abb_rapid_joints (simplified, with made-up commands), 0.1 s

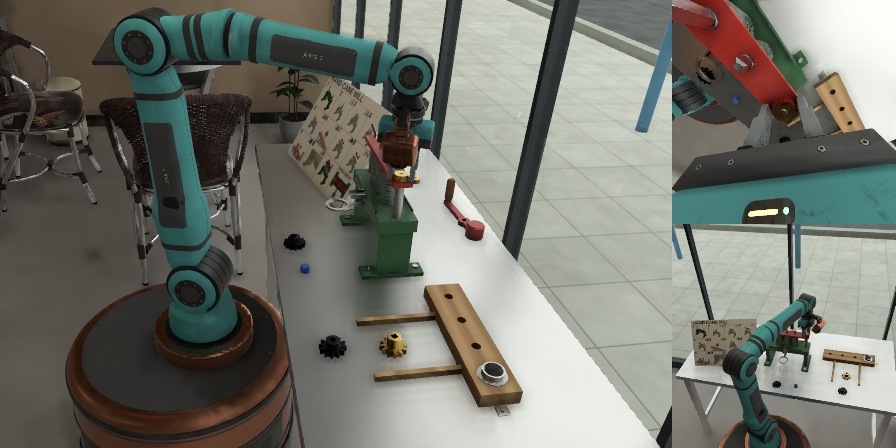R joints 20 -11 107 0 84 93, 513 -160 258, 0 0 -100, 92 -39 0, 36. Base. Camera 156 -1301 810, 16 85 -50, 99 -16 5
MoveAbsJ [19.6,-11.4,107.1,0.2,84.0,93.5], v10, fine, tool0;
g_MoveTo 36.4;
Set_base [0.0,0.0,0.0];

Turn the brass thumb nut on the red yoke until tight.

MoveAbsJ [19.6,-11.4,107.1,0.2,84.1,93.9], v10, fine, tool0;
g_MoveTo 38.8;
